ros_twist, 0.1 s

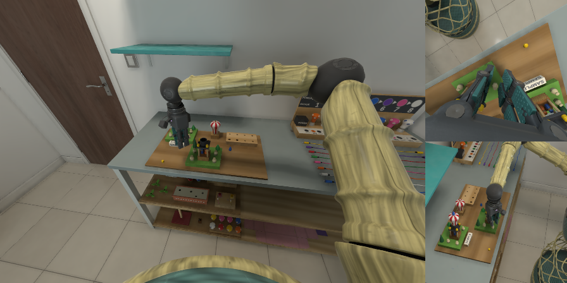R 645 147 148, -1 0 -100, 79 61 -1, 21. Camera 137 1 555, 78 1 -62, 1 -100 0

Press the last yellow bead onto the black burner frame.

twist: {linear: {x: 0.015, y: 0.174, z: -0.096}, angular: {x: 0.00, y: 0.00, z: 0.00}}
gripper: {position: 0.028}
